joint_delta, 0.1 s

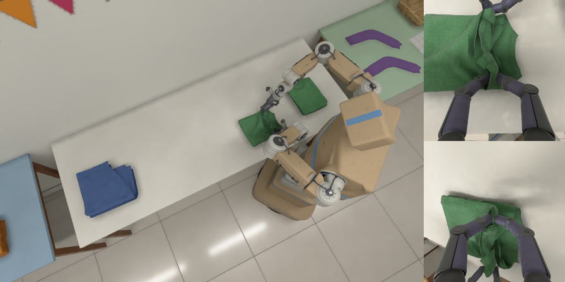R joints 91 32 -115 99 -43 -8 -81, 443 -159 50, 22 31 -92, -53 -76 -38, 1, tips 0 -11 145, 0 7 143. L joints 87 -16 -115 103 -63 -42 -100, 317 -69 50, 44 -31 -84, -58 -82 0, 0, tips 0 9 143, 0 -7 144. Torso joints 498. Base. Camera 364 613 1512, 18 -28 -94, -88 -48 -2

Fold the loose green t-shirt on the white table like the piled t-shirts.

R489519497511524487483499t500521489i500474485 L484497499493497484495499t500482491i500528483 B500500500
